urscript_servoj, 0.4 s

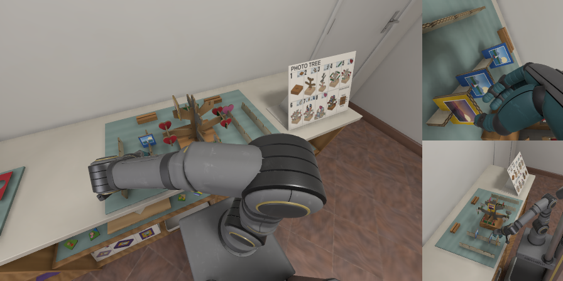R joints -40 -5 17 121 -44 63 71, 329 214 110, 1 -31 -95, 100 1 1, 17, tips 13 24 105, 18 54 105, 3 54 105. Torso joints 410. Base. Head -23 51. Camera 9 129 577, 58 -25 -78, -39 -92 0
servoj([-0.6975, -0.0946, 0.2993, 2.1052, -0.7656, 1.1082, 1.2357])
rq_move(200)
set_thumb([0.013, 0.024, 0.105])
set_index([0.018, 0.054, 0.105])
set_middle([0.003, 0.054, 0.105])
set_torso([0.410])
set_base([0.000, 0.000, 0.0000])
set_head([-0.4051, 0.8878])

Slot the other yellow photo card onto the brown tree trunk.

servoj([-0.6945, -0.0673, 0.3029, 2.1358, -0.7943, 1.0710, 1.2849])
set_middle([0.003, 0.055, 0.105])
set_base([0.000, 0.000, 0.0001])
set_head([-0.4031, 0.8865])
